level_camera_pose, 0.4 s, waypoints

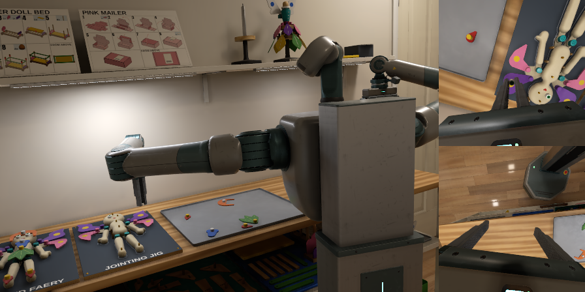R 647 245 1493, 0 100 0, -98 0 -19, 128. L -370 486 1482, 1 100 0, -60 1 -80, 16. Base. Camera 1356, -1 18 98, 100 8 0
R662561623500600500402500481128 L407622620501600500440501420016 B500500500

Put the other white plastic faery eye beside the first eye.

L383622614500600500471500404000
